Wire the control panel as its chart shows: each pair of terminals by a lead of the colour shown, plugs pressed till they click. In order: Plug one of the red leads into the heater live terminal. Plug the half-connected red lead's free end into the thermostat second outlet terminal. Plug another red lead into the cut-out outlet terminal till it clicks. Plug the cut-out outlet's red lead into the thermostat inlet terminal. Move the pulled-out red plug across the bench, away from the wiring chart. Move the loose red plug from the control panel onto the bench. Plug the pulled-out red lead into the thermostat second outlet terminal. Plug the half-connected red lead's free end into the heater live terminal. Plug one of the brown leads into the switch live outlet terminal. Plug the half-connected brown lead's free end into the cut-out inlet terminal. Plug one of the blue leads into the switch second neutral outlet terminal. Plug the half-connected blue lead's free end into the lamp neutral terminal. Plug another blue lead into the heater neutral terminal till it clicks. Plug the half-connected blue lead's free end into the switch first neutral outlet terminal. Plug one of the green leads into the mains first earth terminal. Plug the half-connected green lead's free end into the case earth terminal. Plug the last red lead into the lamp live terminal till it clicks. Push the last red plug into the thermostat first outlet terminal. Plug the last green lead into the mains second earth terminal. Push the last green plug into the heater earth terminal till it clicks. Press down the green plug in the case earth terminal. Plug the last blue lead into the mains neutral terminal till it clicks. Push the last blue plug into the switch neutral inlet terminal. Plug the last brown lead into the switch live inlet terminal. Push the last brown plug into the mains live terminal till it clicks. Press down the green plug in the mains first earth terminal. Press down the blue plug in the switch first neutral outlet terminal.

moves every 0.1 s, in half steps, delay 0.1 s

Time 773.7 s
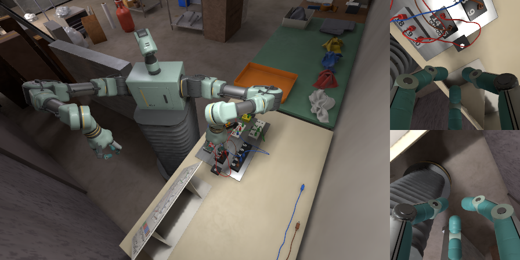C553 R393664348500600500401500512023t500481646i517509647m483510647e333606386 L508679357497600502581504441023t500520646i517490647m483490647e567640391

hold
R498506504e502510496 L498506504e499508497
R498520504e501526498 L498520504e499524497
R498540504e502544496 L498540504e499542497
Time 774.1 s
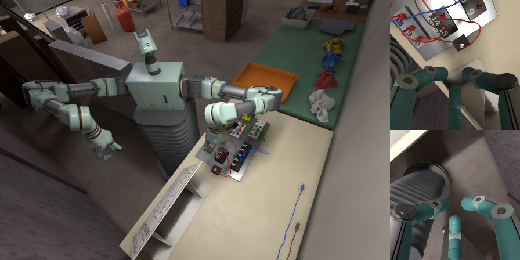C553 R393665348500600500401500512023t500481646i517509647m483510647e333607386 L508680357497600502581504441023t500520646i517490647m483490647e567641391

R498558504e500558496 L498558504e499556497
R497564501e500562496 L499562502e499560497
R499562502e500562496 L499560502e499560497
R498554504e501558498 L499554502e499556497
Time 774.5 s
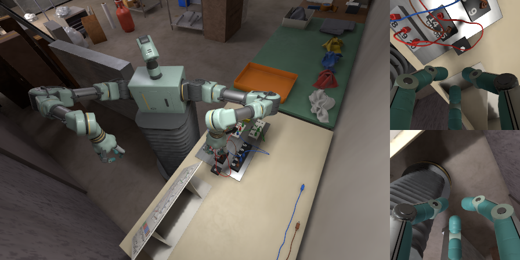C553 R393674348500600500401500512023t500481646i517509647m483510647e333614386 L508689357497600502581504441023t500520646i517490647m483490647e567647392

R498548504e503554499 L498548504e497554497
R498536504e504546502 L498536504e495546496
hold
hold
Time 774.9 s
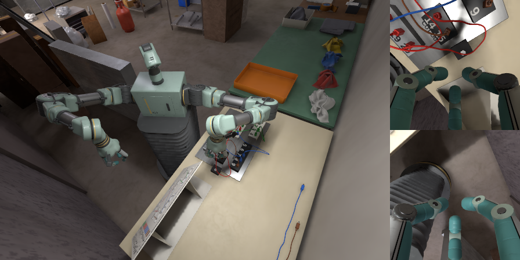C553 R393682348500600500401500512023t500481646i517509647m483510647e333622386 L508697357497600502581504441023t500520646i517490647m483490647e567656392

hold
hold
hold
L512500497499490497500t500501500i501499500m499499500
L530500492496478494500
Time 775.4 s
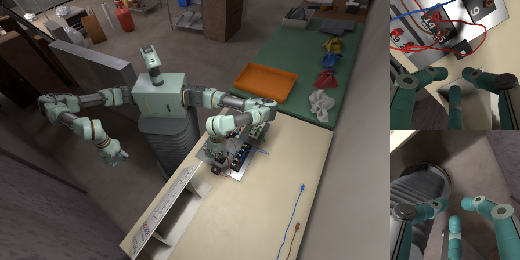C553 R393682348500600500401500512023t500481646i517509647m483510647e333624386 L508697357497600502581504441023t500520646i517490647m483490647e567658392

L547500484493464490500
L559500481492456488500
L567502478492452483500
L573502476493452481500
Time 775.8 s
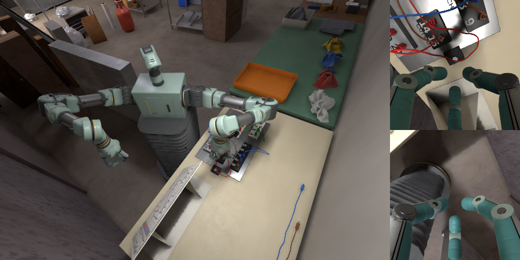C553 R393682348500600500401500512023t500481646i517509647m483510647e333624386 L514697355500600499589499454025t500521646i518489647m482490647e568658394

L581502473492452479500
L587504469493454477500
L597504465495454473500
L606504461495456472500e501486507
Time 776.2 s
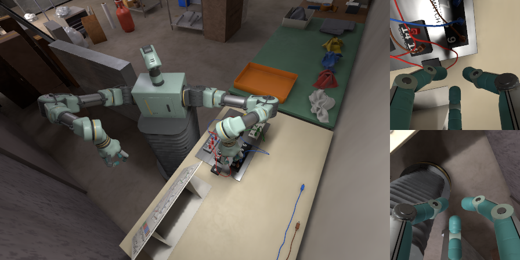C553 R393682348500600500401500512023t500481646i517509647m483510647e333624386 L527698350511599497597489478025t500521646i518489647m482490647e570659397

L616504459499458469500e497470505
L626506456500460467500e492462498
L632506453501464463500e489466491
L636508452501468463500e485474480
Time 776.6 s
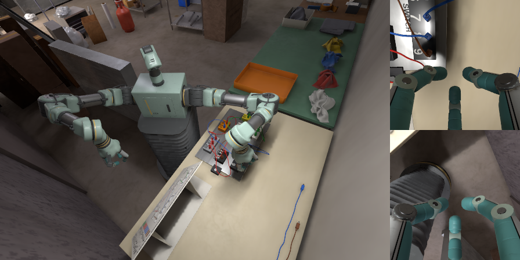C553 R393682348500600500401500512023t500481646i517509647m483510647e333624386 L547700343528596502596471504025t500521646i518489647m482490647e570654399

L637510451504472462500e481484469
L637516451504474462500
L633528451506476463500
L629542454508478464500
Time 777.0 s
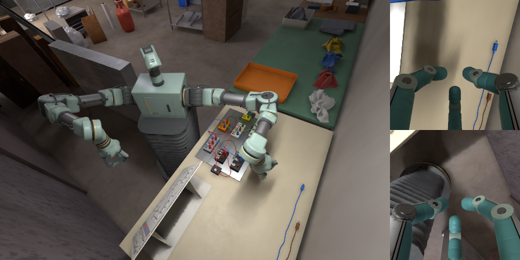C553 R393682348500600500401500512023t500481646i517509647m483510647e333624386 L570702335545589510587453518025t500521646i518489647m482490647e567652394

L622558455508482464500
L617572457510484463500
L606582461510486465500
L594586464511488467500
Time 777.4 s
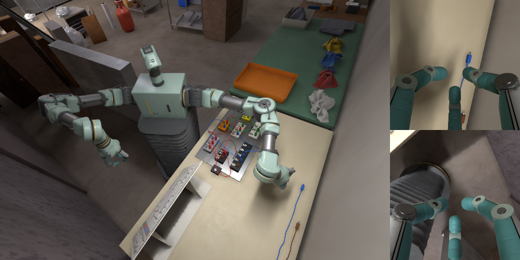C553 R393682348500600500401500512023t500481646i517509647m483510647e333624386 L590711328560578520574437524025t500521646i518489647m482490647e562657384

L578582470508490473500
L564574476506494477500
L548558482505496485500
L534542487502498490500
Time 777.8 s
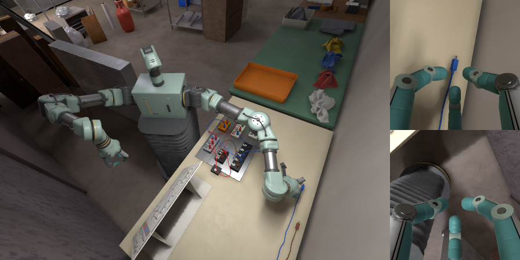C553 R393682348500600500401500512023t500481646i517509647m483510647e333624386 L602722323568568528563426525025t500521646i518489647m482490647e557665376

L519524493
hold
hold
hold
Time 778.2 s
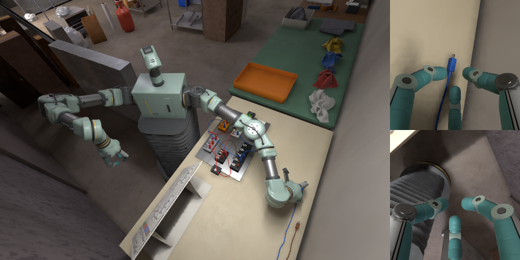C553 R393682348500600500401500512023t500481646i517509647m483510647e333624386 L607728322570564530560424525025t500521646i518489647m482490647e553670372

hold
L512504508
L526510514499500502500
L541522521498500504500
L546528525
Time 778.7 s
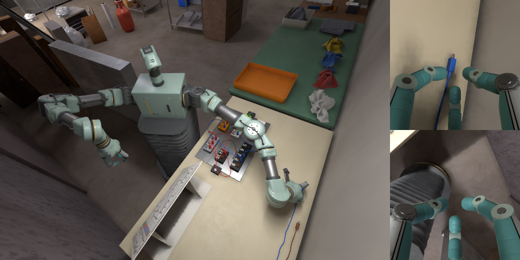C553 R393682348500600500401500512023t500481646i517509647m483510647e333624386 L608729322571565529560424525025t500521646i518489647m482490647e553671372

L535532520
L520528514497500501500
L506518507
L498508504
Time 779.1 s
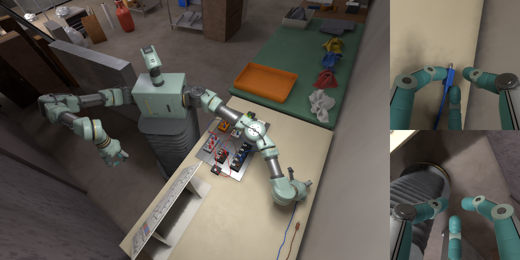C553 R393682348500600500401500512023t500481646i517509647m483510647e333624386 L615734325569566529561425525025t500521646i518489647m482490647e554675373

Lm499498501
Lm499497501
Li501496501m499496501
Li501495501m499495501
Lt500495500i487505496m513505496
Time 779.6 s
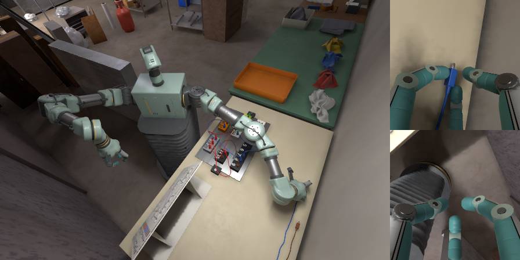C553 R393682348500600500401500512023t500481646i517509647m483510647e333624386 L614735325569566528561425526023t500521646i518493646m483493646e554676373

Li486505495m514506495
Lm512505495
Li492500497m508500497
Li493499498m507497498
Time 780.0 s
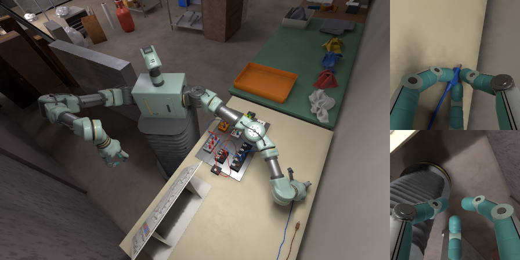C553 R393682348500600500401500512023t500481646i517509647m483510647e333624386 L615736325569566528561425526011t500516646i513497644m488497644e555676373

Li492499498
hold
hold
hold
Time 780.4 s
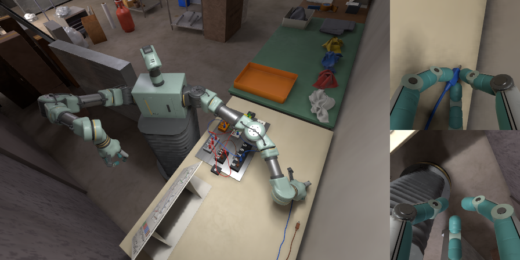C553 R393682348500600500401500512023t500481646i517509647m483510647e333624386 L615735325569566528561425526012t500516646i513496645m489495644e555676373

hold
Li483506490m516507490
hold
hold
Li484501492m515504492
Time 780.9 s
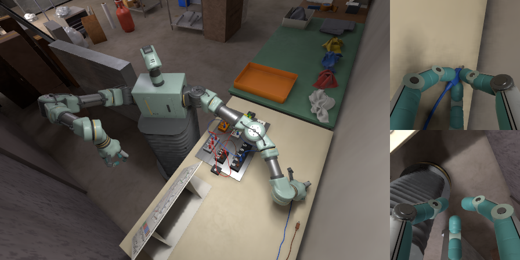C553 R393682348500600500401500512023t500481646i517509647m483510647e333624386 L615736325569566528561425526010t500516646i512500644m490498643e555676373

Lt500499500m514503492
hold
Lt500498500
hold
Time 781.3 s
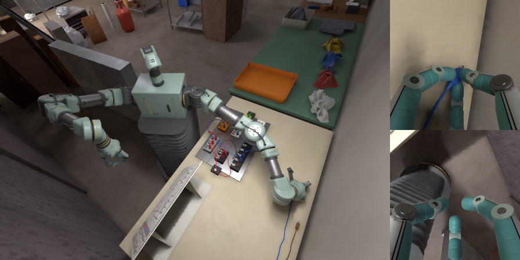C553 R393682348500600500401500512023t500481646i517509647m483510647e333624386 L615735325569566528561425526010t500516647i512500644m490498643e555676373

hold
L498484504
L498470504
L498446504
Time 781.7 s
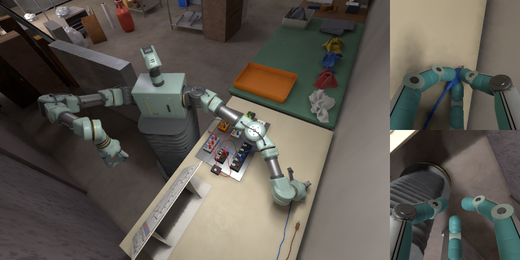C553 R393682348500600500401500512023t500481646i517509647m483510647e333624386 L615734325569566528561425526009t500515647i512500644m490498643e555675374

L497426503
L498404504
L498386504
L498378504
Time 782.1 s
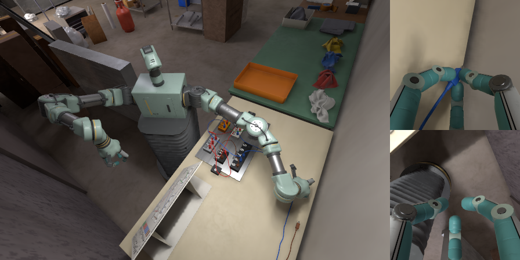C553 R393682348500600500401500512023t500481646i517509647m483510647e333624386 L615722325569566528561425526009t500515647i512500644m490498643e557668376

L497380503
L497392503
L497408503
L498428504
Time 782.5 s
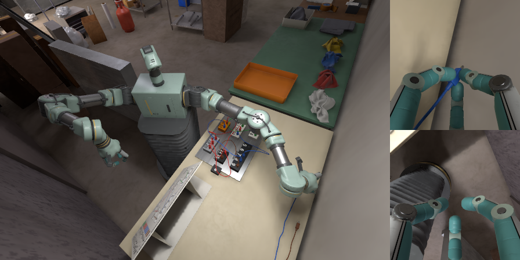C553 R393682348500600500401500512023t500481646i517509647m483510647e333624386 L615706325569567528561425526009t500515647i512500644m490498643e557661377

L498446504
L497466505
hold
hold
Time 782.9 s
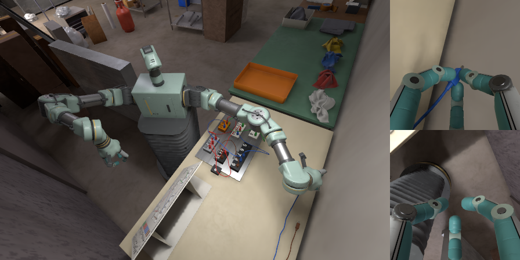C553 R393682348500600500401500512023t500481646i517509647m483510647e333624386 L615698325569566528561425526009t500515647i512500644m490498643e556656377

hold
hold
hold
B498497504
B492490516
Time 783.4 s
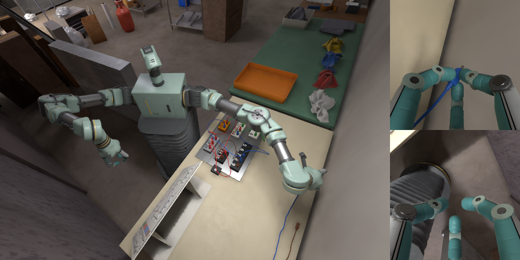C553 R393682348500600500401500512023t500481646i517509647m483510647e333624386 L615698325569566529561425526009t500515647i512500644m490498643e556656377

L497494505 B484479532
B476469548
B470460561
B466454569
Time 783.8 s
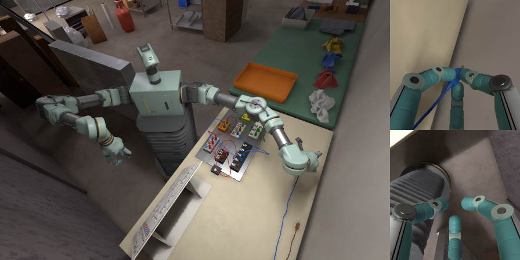C553 R395682352500600500400500502023t500481646i517509647m483510647e331624385 L619698351566566536558425532009t500515647i512500644m490498643e555655394

B465452572
B466454570
B469459564
B475466552
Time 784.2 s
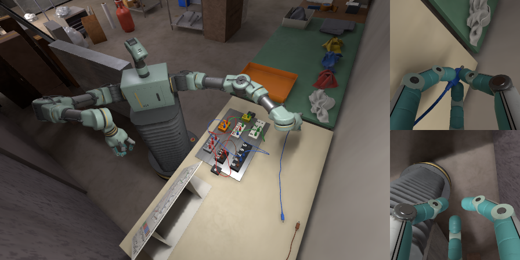C553 R398682363500600500402500480023t500481646i517509647m483510647e330624380 L616698412557566549550425544009t500515647i512500644m490498643e544656442

B482476537
B490488519
hold
hold
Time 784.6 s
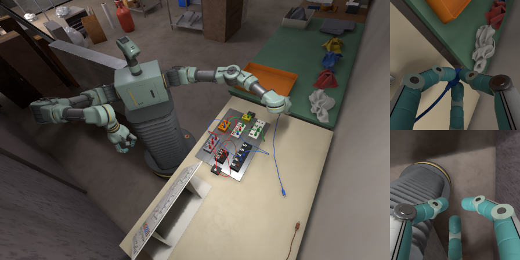C553 R398682366500600500404500473023t500481646i517509647m483510647e330624379 L612697430553566553546425547009t500515647i512500644m490498643e538656455

hold
hold
L490490507500500500500
L491490505
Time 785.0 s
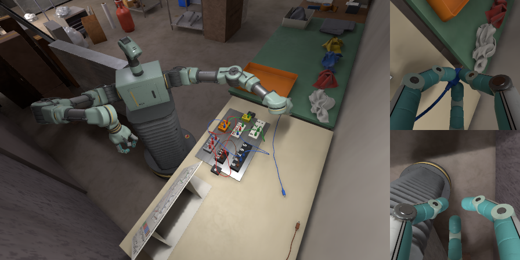C553 R399682366500600500404500473023t500481646i517509647m483510647e329624379 L613698430553566553547425547009t500515647i512500644m490498643e539656455

hold
hold
L485494498499498501500
L469490493494496505500
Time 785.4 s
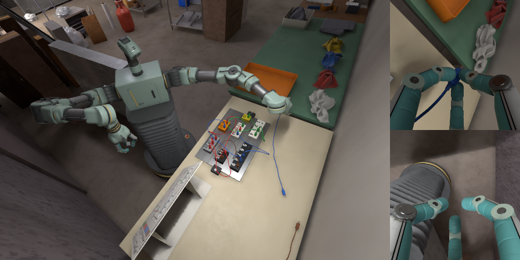C553 R399682366500600500404500473023t500481646i517509647m483510647e329624379 L613698430553566553547425547009t500515647i512500644m490498643e538656455

L458486490485492514500
R494496503 L454488488477490522500
L454490488469488529500
L455492490465486530500
